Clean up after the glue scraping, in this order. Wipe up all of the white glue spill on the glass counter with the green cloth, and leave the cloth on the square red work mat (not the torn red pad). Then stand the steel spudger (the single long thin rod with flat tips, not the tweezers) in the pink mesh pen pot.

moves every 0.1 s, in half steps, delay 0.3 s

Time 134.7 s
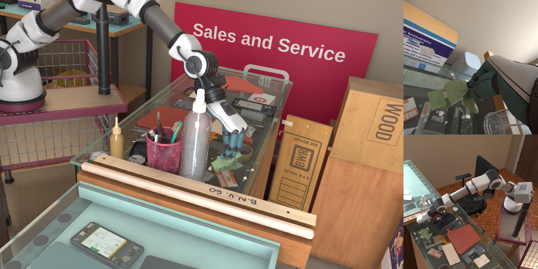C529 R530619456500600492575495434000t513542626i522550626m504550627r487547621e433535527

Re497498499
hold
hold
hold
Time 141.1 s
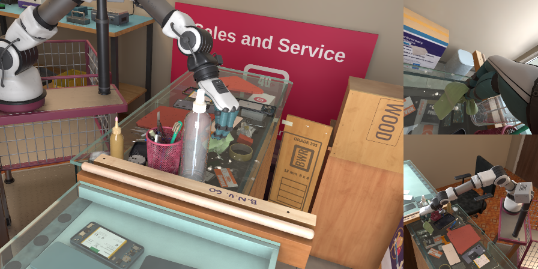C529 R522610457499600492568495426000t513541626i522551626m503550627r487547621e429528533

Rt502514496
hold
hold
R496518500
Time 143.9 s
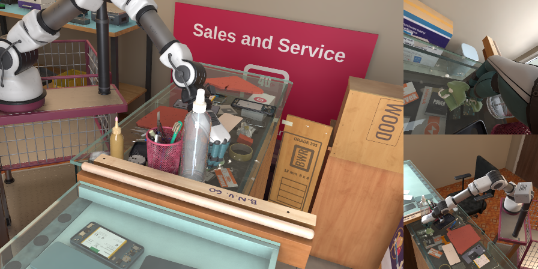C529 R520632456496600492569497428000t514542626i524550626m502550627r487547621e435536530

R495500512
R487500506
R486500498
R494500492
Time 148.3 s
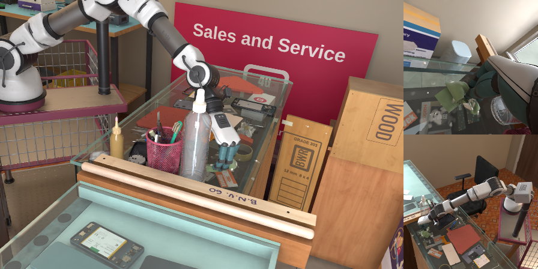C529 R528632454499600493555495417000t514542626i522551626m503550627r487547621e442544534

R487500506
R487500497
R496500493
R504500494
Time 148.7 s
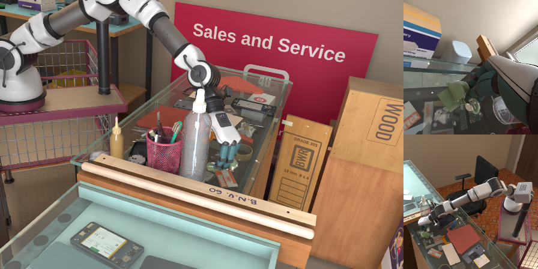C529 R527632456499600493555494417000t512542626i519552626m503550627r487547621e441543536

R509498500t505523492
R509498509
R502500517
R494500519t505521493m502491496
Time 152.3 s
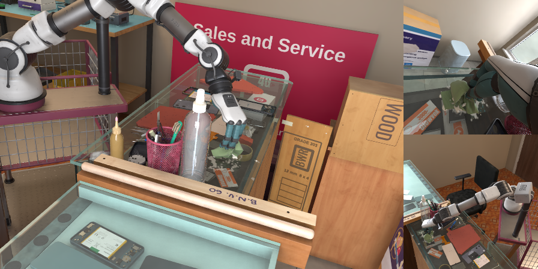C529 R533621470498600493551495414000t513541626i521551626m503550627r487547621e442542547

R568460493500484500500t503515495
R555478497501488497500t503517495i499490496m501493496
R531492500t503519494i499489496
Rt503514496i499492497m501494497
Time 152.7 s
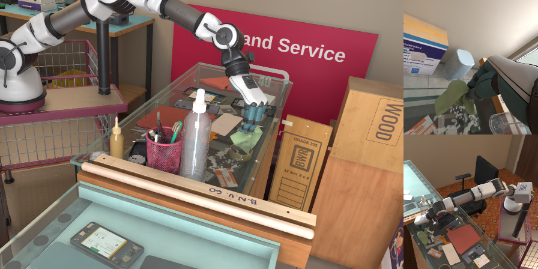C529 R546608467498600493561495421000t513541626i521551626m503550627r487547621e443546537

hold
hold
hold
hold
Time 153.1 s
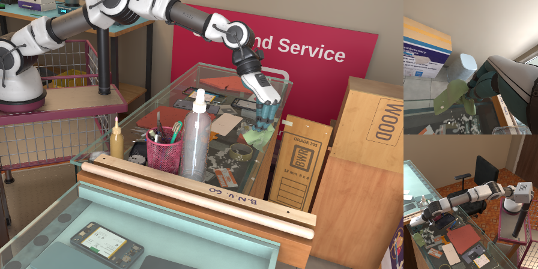C529 R550607467500600493563495423000t513541626i521551626m504550628r487547621e445550534

hold
hold
Re496496487
Re491494478
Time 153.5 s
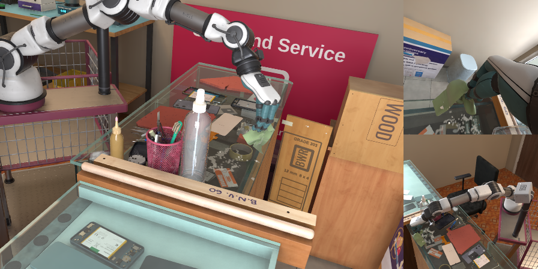C529 R550607467500600493563495423000t513541626i521551626m504550628r487547621e445550534

Re489492474
R498502501500502500500
R500522500500506500500e504514491
R502546499500512500500e515528499
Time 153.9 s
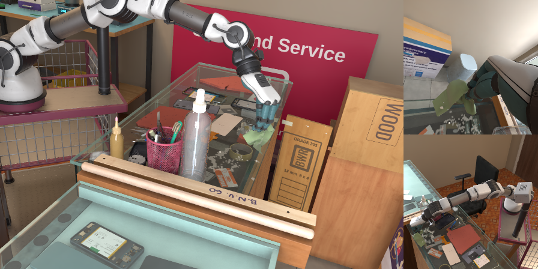C529 R550607467500600493563495423000t513541626i521551626m504550628r487547621e444548530

R503558496500516500500
R504558500500516500500
R504554498498514501500
R502548499498510501500
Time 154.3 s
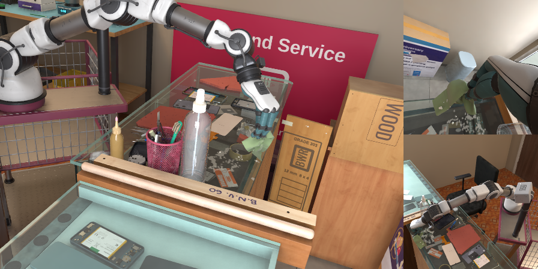C529 R551616467499600493557495418000t513541626i521551626m504550628r487547621e446553530

R500542500500506500500
R498534501
R496528502
R498520501
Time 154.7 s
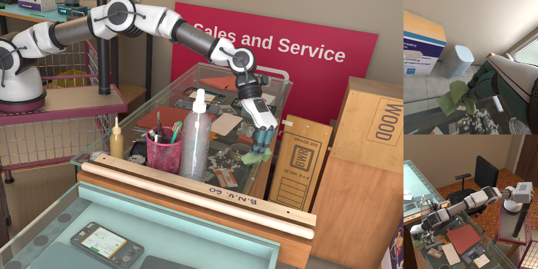C529 R552627466498600493551495414000t513541626i521551626m504550628r487547621e450560531

R501512502
R502506504
R494502510t503516495i499491496
R487502511t503517494i499490496m501493496
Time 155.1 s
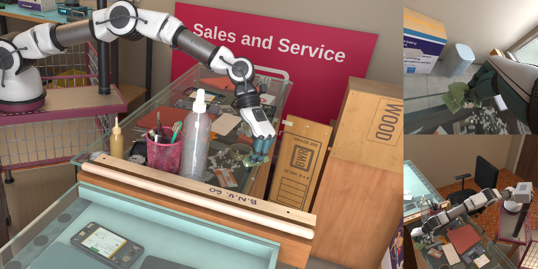C529 R552632466498600493551495414000t513541626i521551626m504550628r487547621e451562531

R484502504t503519494i499488496
R487502495t503521493m501492496
R497502495t503523492i498487495m500491495
R503502496500502500500t503524491i497486494
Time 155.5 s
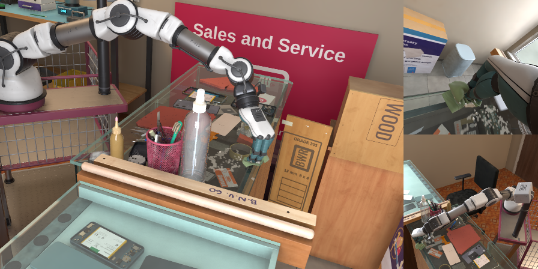C529 R551632467498600493551495414000t514541626i522550626m504550627r487547621e450560533

R491500504500508500500
R473500513500512500500
R459500520500516500500i499485494
R454500525502518499500
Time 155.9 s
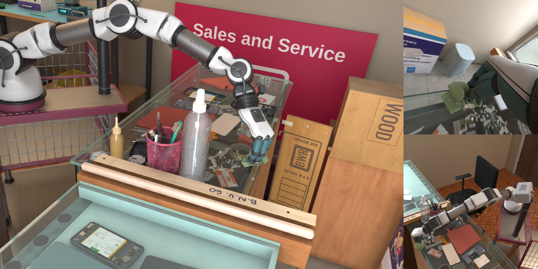C529 R550632467498600494549495413000t513542626i521552626m502550627r487547621e450561533

R457500530502518499500
R461500535500518500500
R461500535500520500500
R458500528502518499500
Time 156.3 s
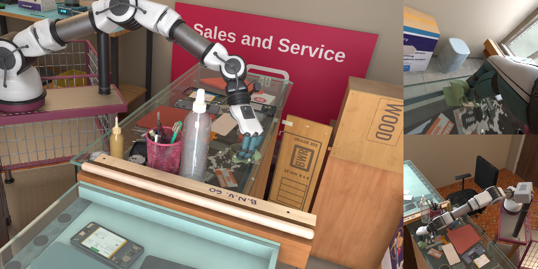C529 R542632472498600495538496408000t514542626i522552626m502550627r487547621e448554541

R453500517503516501500
R449500505501512502500
R451500491
R454500478500504500500
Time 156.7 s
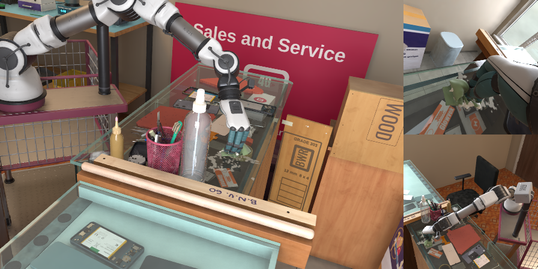C529 R534632477498600496527496404000t514542626i522552626m502550627r487547621e446549548

R456500470
R462500468
R468500462
R474500457
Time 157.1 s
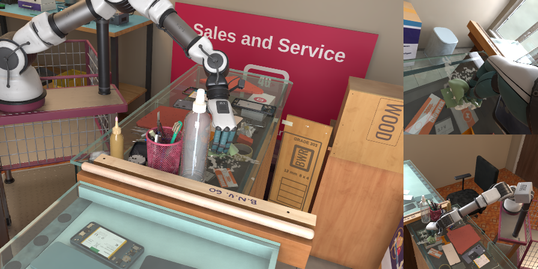C529 R526632473498600496523496403000t514542626i522551626m502549627r487547621e443544549

R486500453
R497500453
R512500456
R525500465
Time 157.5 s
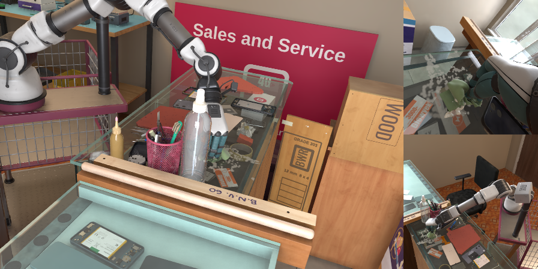C529 R521632465498600496523497403000t514542626i522551626m502549627r487547621e442542545

R539500474
R545500487
R546500502
R543500514
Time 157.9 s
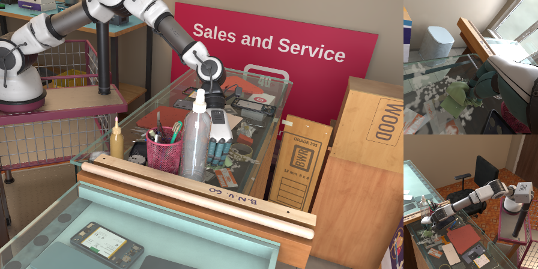C529 R526632457498600496523497403000t514542626i522551626m502549627r487547621e444547538

R535500530
R527500540
R515500548
R502500548
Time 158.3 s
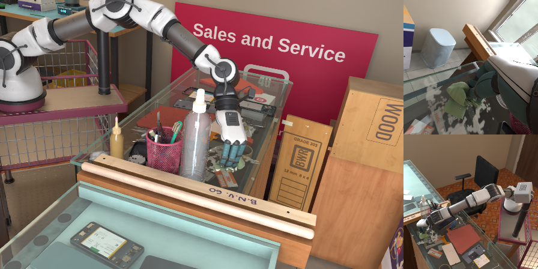C529 R534632459498600496523497403000t514542626i522551626m502549627r487547621e448554536

R486500547
R469500536
R458500519
R454500498
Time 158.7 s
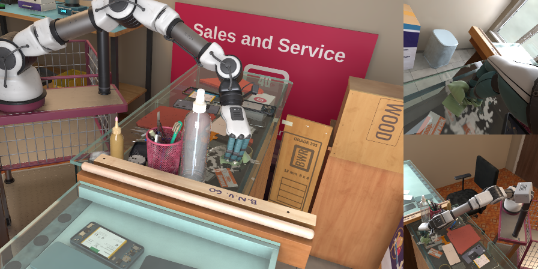C529 R535632468498600496523496403000t514542626i522552626m502549627r487547621e448552542

R461500479
R471500465
R492500462
R512500470
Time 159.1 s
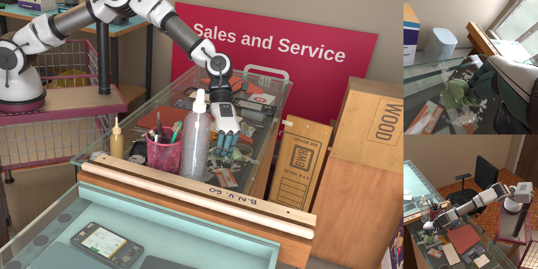C529 R528632469498600496523496403000t514542626i522551626m502549627r487547621e444546545

R529500490
R528498511
R510492524
R493482526500498500500
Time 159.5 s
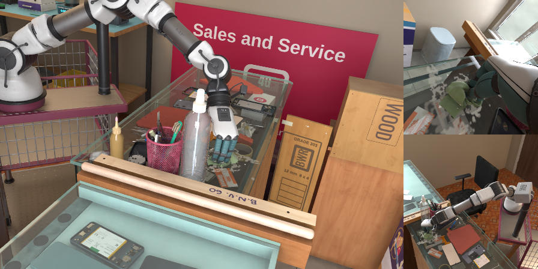C529 R529632463498600496523497403000t514542626i522551626m502549627r487547621e445549540

R492464515t503519493i498487495m502493496
R506450499500494500500t502514496i498490496m502494497
R527436487498484501500t502513496i498491497m502495497
R543426483498476501500
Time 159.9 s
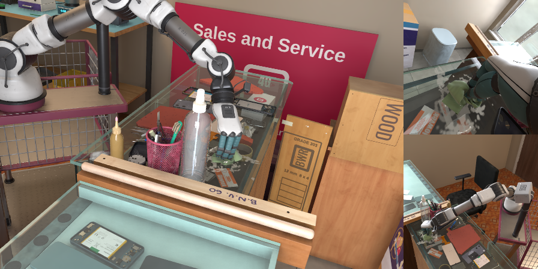C529 R530629467498600496524497403000t514542626i522551626m502549627r487547621e444547543

R553422480498470501500i499491497
R552424479497470499500
R542438481497476499500t502514496m501494497
R530454489497482499500
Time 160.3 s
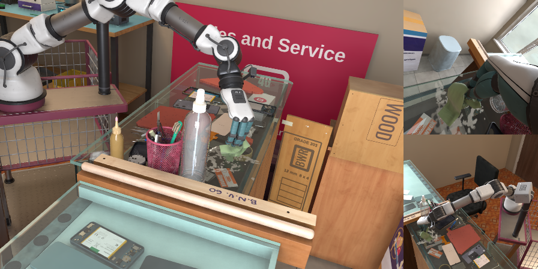C529 R539615463497600494539496408000t514542626i522551626m504550627r487547621e443546535

R515476495500490500500
hold
R498496501
hold
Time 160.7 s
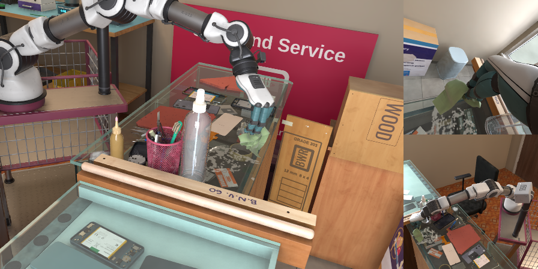C529 R546606460498600493551495414000t514542626i522551626m504550627r487547621e444549528

hold
hold
hold
hold
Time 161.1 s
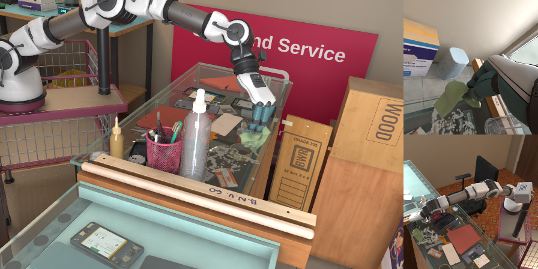C529 R546606460498600493551495414000t514542626i522551626m504550627r487547621e444549528

hold
hold
hold
hold
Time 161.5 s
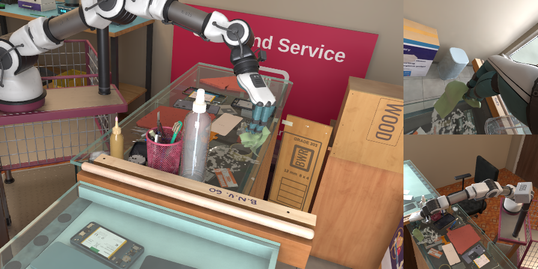C529 R546606460498600493551495414000t514542626i522551626m504550627r487547621e444549528

hold
hold
hold
hold
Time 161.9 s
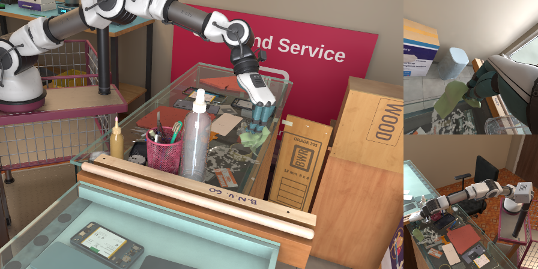C529 R546606460498600493551495414000t514542626i522551626m504550627r487547621e444549528

hold
hold
hold
hold
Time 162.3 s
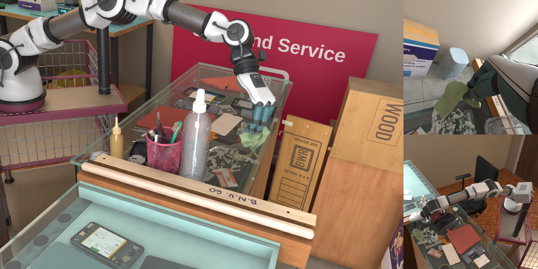C529 R546606460498600493551495414000t514542626i522551626m504550627r487547621e444549528

hold
hold
hold
hold
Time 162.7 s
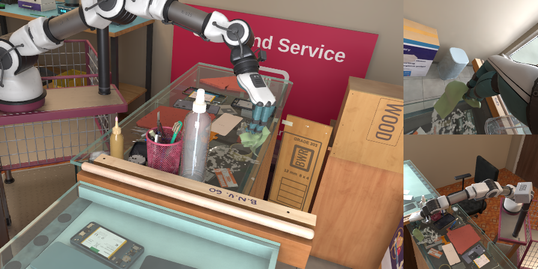C529 R546606460498600493551495414000t514542626i522551626m504550627r487547621e444549528

hold
hold
hold
hold
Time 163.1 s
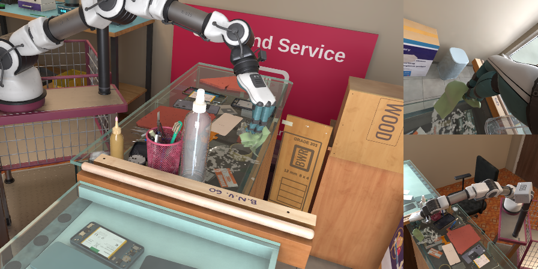C529 R546606460498600493551495414000t514542626i522551626m504550627r487547621e444549528

hold
hold
hold
hold
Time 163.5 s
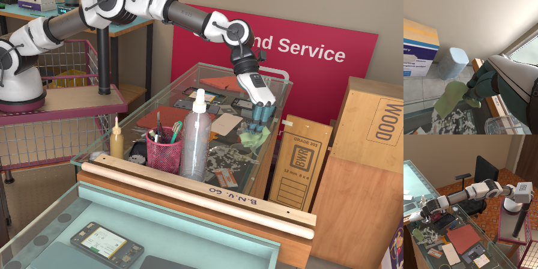C529 R546606460498600493551495414000t514542626i522551626m504550627r487547621e444549528

hold
hold
hold
hold
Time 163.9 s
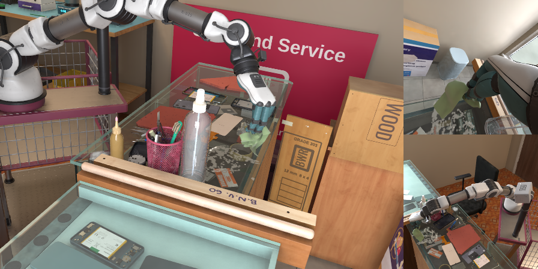C529 R546606460498600493551495414000t514542626i522551626m504550627r487547621e444549528

hold
Re495498485
Re490494476
Re489494474
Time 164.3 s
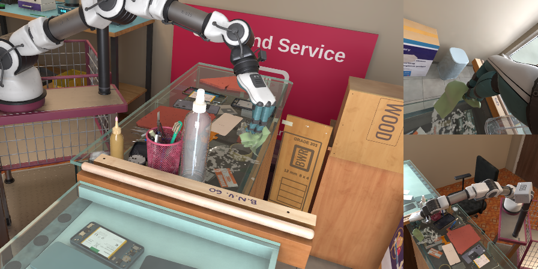C529 R546606460498600493551495414000t514542626i522551626m504550627r487547621e444549528

R496496502497500499500e491494482
R487500495489500501500e491486500
R477502489481500503500e493478521
R465506484473500504500
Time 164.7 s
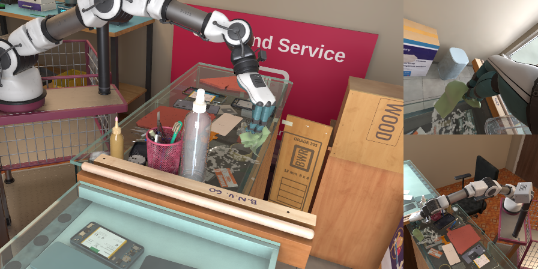C529 R546606460498600493551494414000t514542626i522551626m504550627r487547621e442548524

R459508480465500506500
R453510477461500506500
R455510478462500505500
R456512479464500504500t502516495i498490496
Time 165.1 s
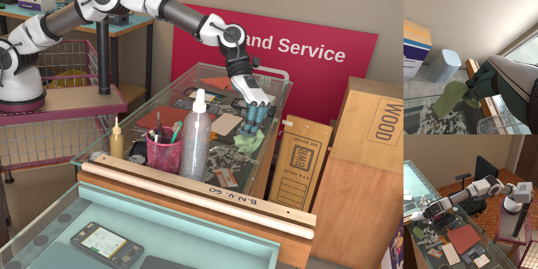C529 R539607456495597475551480416000t514542626i522551626m504550627r487547621e440542531

R464514486469500504500t502518494i498489496m501493497
R477518498479500504500t503520493i498488495m501492496
R489524510490500503500t502514496i498490497m500494497
R497528517i498491497
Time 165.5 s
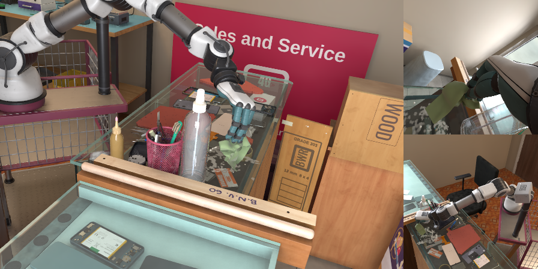C529 R531610451492587452552462424000t514542626i522551626m504550627r487547621e442543545

R502526521498500501500
R502522526t502514496e505510511
R502520526e501502502
R502520526e500500496
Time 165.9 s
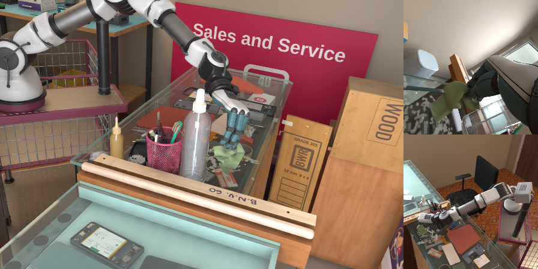C529 R530616453491585448553460425000t514542626i522551626m503550627r487547621e444546551

R502520526e500500496
R503520528e500500496
R502518526e499500494
R502518526e501500493
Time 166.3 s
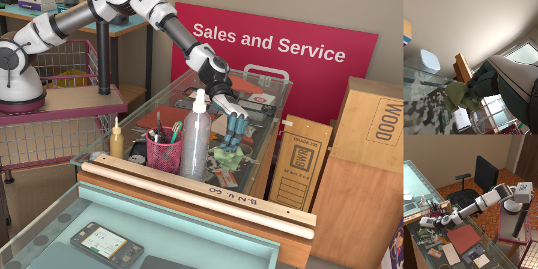C529 R531621459491585448553459425000t514542626i522551626m503550627r487547621e445546551

R502520526e502504499
R503520528e503504501
R501518529e501502497
R494516528e496494493
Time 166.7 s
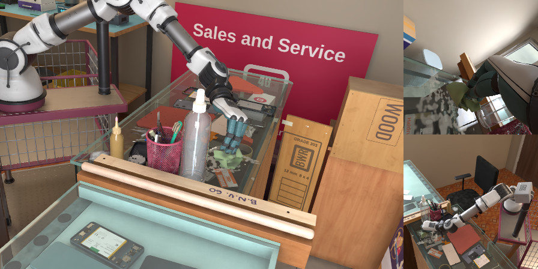C529 R532626464491585448553459425000t514542626i522551626m503550627r487547621e445547551

R487512527e495490494
R492508524e496494500
R504502521
R520500513
